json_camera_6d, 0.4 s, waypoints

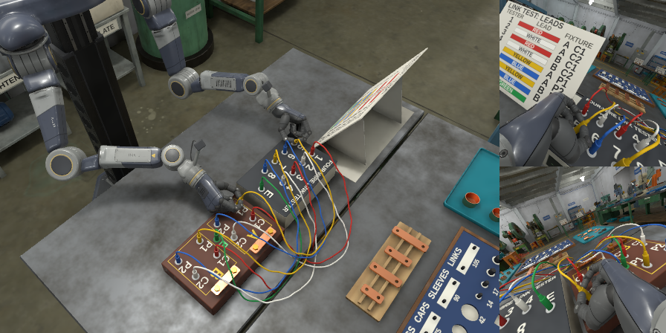R -20 101 1176, 87 26 41, 11 72 -69, 0, tips 18 36 106, 20 57 107, 7 45 63, -10 43 56, -22 42 51. L 148 -70 1283, 6 99 -9, -100 6 -1, 1, tips 19 -35 106, 18 -57 107, 7 -45 63, -10 -43 55, -22 -42 50. Base. Camera 1058, -1 -62 -78
{"right": {"position": [-0.020, 0.101, 1.176], "rotation": [0.472, -0.648, -0.598, 0.114, 0.717, -0.687], "gripper": 0.000, "thumb": [0.018, 0.036, 0.106], "index": [0.020, 0.057, 0.107], "middle": [0.007, 0.045, 0.063], "ring": [-0.010, 0.043, 0.056], "little": [-0.022, 0.042, 0.051]}, "left": {"position": [0.148, -0.070, 1.283], "rotation": [0.003, -0.091, -0.996, -0.998, 0.064, -0.009], "gripper": 0.001, "thumb": [0.019, -0.035, 0.106], "index": [0.018, -0.057, 0.107], "middle": [0.007, -0.045, 0.063], "ring": [-0.010, -0.043, 0.055], "little": [-0.022, -0.042, 0.050]}, "base": [0.000, 0.000, 0.000]}

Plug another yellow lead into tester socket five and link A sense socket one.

{"right": {"position": [-0.027, 0.101, 1.176], "rotation": [0.472, -0.648, -0.597, 0.115, 0.717, -0.688], "gripper": 0.000, "thumb": [0.018, 0.046, 0.101], "index": [0.021, 0.047, 0.101], "middle": [0.007, 0.045, 0.063], "ring": [-0.010, 0.043, 0.056], "little": [-0.022, 0.042, 0.050]}, "left": {"position": [0.147, -0.077, 1.288], "rotation": [0.003, -0.090, -0.996, -0.998, 0.064, -0.009], "gripper": 0.000, "thumb": [0.019, -0.043, 0.102], "index": [0.021, -0.048, 0.101], "middle": [0.007, -0.045, 0.062], "ring": [-0.011, -0.043, 0.056], "little": [-0.022, -0.042, 0.051]}, "base": [0.000, 0.000, 0.000]}
